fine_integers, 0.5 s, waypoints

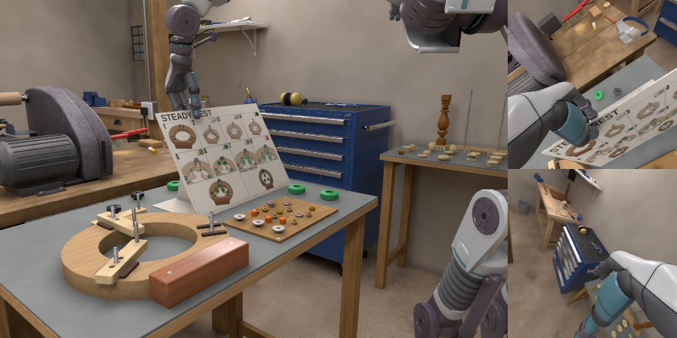R 599 53 573, 0 0 -100, 100 0 0, 119, tips 21 -14 152, 30 130 154, 6 130 155. L 253 777 251, -32 -36 -88, -59 -65 48, 0, tips 21 -47 153, 33 -66 154, 9 -66 154. Base. Camera -887 663 373, 97 -5 -24, -5 -100 0
59904,5339,57290,22192,22203,23,11900,2127,-1356,15191,2995,12957,15361,573,13025,15452,25312,77735,25101,24855,-9659,-2379,0,2119,-4697,15265,3346,-6642,15434,895,-6616,15412,0,0,0

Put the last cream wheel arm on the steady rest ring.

59891,5336,57299,22191,22203,24,11900,2124,-1353,15192,2996,12954,15362,572,13023,15453,25319,77730,25126,24850,-9659,-2378,2106,2095,-3454,15283,3349,-7937,15445,885,-7939,15428,-1,0,2
